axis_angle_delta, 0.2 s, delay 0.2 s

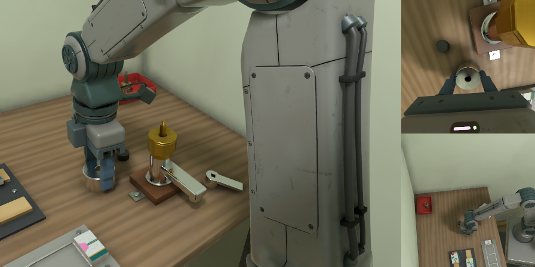R 473 100 26, 1 1 -100, -99 -17 -1, 55. Camera -28 205 452, 72 -44 -54, -45 -88 12

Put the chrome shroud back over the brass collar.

position: -0.1 -0.1 2.9; rotation: -0.13 0.00 0.99 3.5; gripper: 4.5
